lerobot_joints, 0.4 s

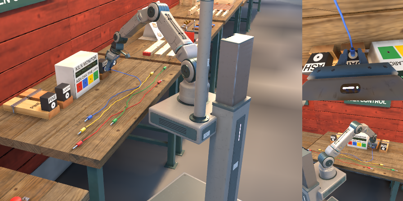R joints 17 50 13 80 5 29 -34, 746 -58 69, 38 15 -91, -35 94 0, 32. Torso joints 518. Base. Camera -841 1357 856, 59 -68 -43, -75 -66 0
{"j1.pos": 16.6, "j2.pos": 50.0, "j3.pos": 12.9, "j4.pos": 80.3, "j5.pos": 4.6, "j6.pos": 29.5, "j7.pos": -34.0, "grip.pos": 29, "t1.pos": 517.6, "forward.pos": 0.0, "left.pos": 0.0, "turn_left.pos": 0.0}

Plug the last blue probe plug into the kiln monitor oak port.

{"j1.pos": 21.7, "j2.pos": 42.7, "j3.pos": 20.1, "j4.pos": 88.0, "j5.pos": 4.0, "j6.pos": 32.5, "j7.pos": -43.8, "grip.pos": 29, "t1.pos": 517.6, "forward.pos": 0.0, "left.pos": 0.0, "turn_left.pos": 0.0}
